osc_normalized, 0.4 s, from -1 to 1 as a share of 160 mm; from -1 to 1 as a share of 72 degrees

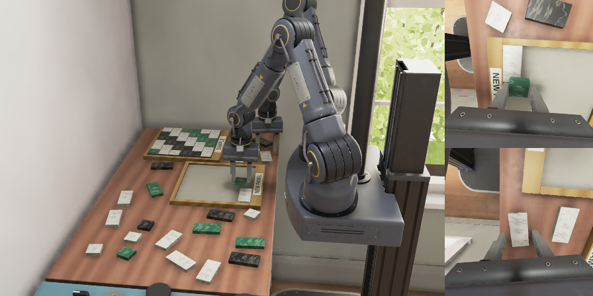R 252 -314 42, 0 0 -100, 99 16 0, 52. L 322 -55 59, 0 0 -100, 100 -4 0, 38. Base. Camera 189 1340 864, 12 -89 -44, -99 -13 -2

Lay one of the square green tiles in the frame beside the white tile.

[0.000, 0.000, 0.000, 0.000, 0.000, 0.000, 0.06, -0.062, -0.114, -0.044, 0.000, 0.005, 0.022, 0.45, 0.000, 0.000, 0.000]
